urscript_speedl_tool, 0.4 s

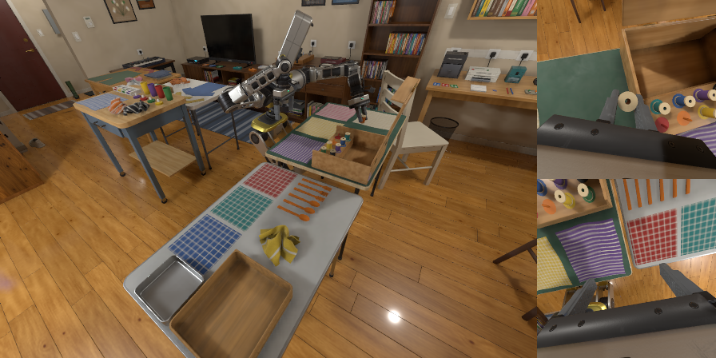R 48 446 1044, 0 100 0, -58 0 -81, 110. L 492 571 1180, 25 87 -43, -87 0 -50, 27. Base. Camera 728, -4 63 77, 100 7 0

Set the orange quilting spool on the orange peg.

speedl(in_tool([0.000, 0.000, 0.000, 0.00, 0.00, 0.00]), a=5) # right
rq_move(0) # right
speedl(in_tool([-0.017, 0.209, -0.007, 0.03, 0.00, -0.04]), a=5) # left
rq_move(255) # left
set_base([0.000, 0.000, 0.000])
